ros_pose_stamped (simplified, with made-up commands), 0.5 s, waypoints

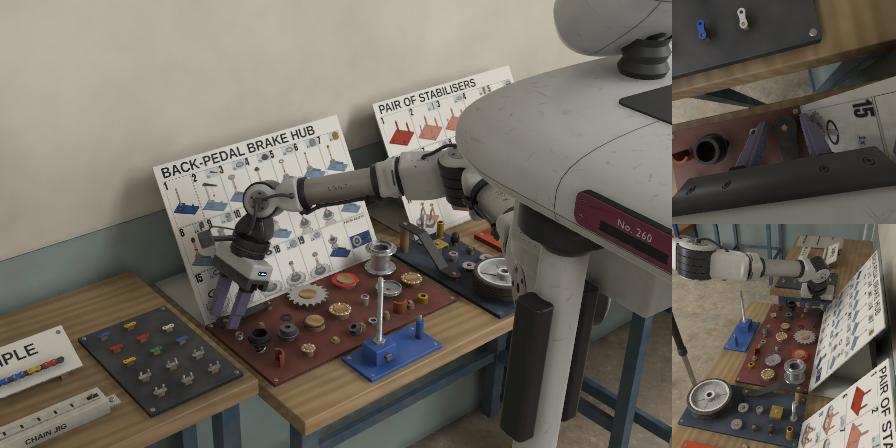R 830 186 24, -3 42 -91, 100 10 1, 44. Camera -443 791 948, 74 -49 -47, -55 -84 1
pose: {position: {x: 0.8305, y: 0.1865, z: 0.0243}, orientation: {x: -0.654, y: -0.724, z: -0.149, w: 0.158}}
gripper: {position: 0.0444}

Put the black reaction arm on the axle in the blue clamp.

pose: {position: {x: 0.8304, y: 0.1866, z: 0.0304}, orientation: {x: -0.658, y: -0.723, z: -0.146, w: 0.152}}
gripper: {position: 0.0254}
